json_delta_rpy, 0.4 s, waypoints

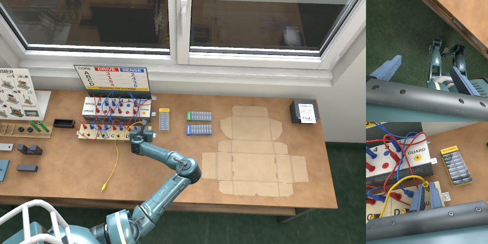R 550 -409 829, 68 -28 -67, -38 -93 1, 13. L 226 271 1116, 0 0 -100, 0 -100 0, 110. Base. Camera -121 -360 2196, 42 -16 -89, -34 -94 1

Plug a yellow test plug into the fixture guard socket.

{"right": {"position": {"x": -0.8, "y": 0.0, "z": -28.2}, "rotation": {"roll": 0.5, "pitch": 1.4, "yaw": -0.1}, "grip": 0.00}, "left": {"position": {"x": 0.1, "y": 0.0, "z": 0.0}}, "base": {"forward": 0.0, "left": -0.1, "turn_left": 0.0}}
